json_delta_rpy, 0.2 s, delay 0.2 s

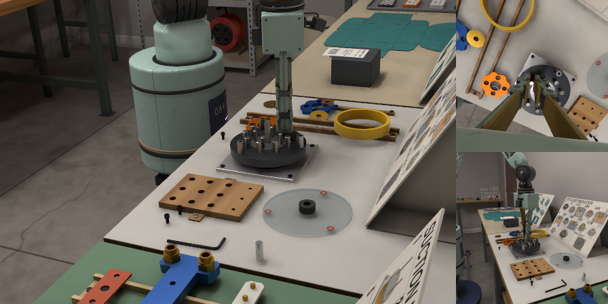R 516 -459 894, 0 0 -100, 36 -93 0, 10. Base. Camera 934 -1604 1413, -39 81 -43, 91 41 -6

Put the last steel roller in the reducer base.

{"arm": {"position": {"x": 0.1, "y": -0.1, "z": 6.4}, "grip": 0.14}}
